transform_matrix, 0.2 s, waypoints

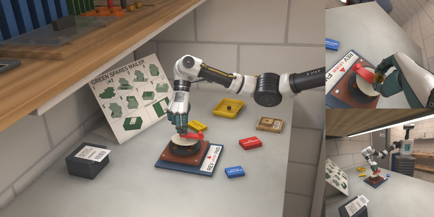R 518 -473 990, 0 0 -100, 50 86 0, 20, tips 16 27 124, 24 62 125, 6 63 125, -10 40 62, -21 39 56. Base. Camera 795 572 1620, -17 -88 -45, -97 23 -8
matrix: -0.863 0.505 -0.003 0.518 0.505 0.863 0.003 -0.473 0.004 0.001 -1.000 0.990; gripper: 0.020; thumb: 0.016 0.027 0.124; index: 0.024 0.062 0.125; middle: 0.006 0.063 0.125; ring: -0.010 0.040 0.062; little: -0.021 0.039 0.056
base: 0.000 0.000 0.000

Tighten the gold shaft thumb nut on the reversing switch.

matrix: -0.493 0.870 0.004 0.518 0.870 0.493 -0.002 -0.474 -0.003 0.002 -1.000 0.991; gripper: 0.006; thumb: 0.018 0.058 0.112; index: 0.021 0.046 0.119; middle: 0.005 0.048 0.118; ring: -0.010 0.040 0.058; little: -0.021 0.040 0.053
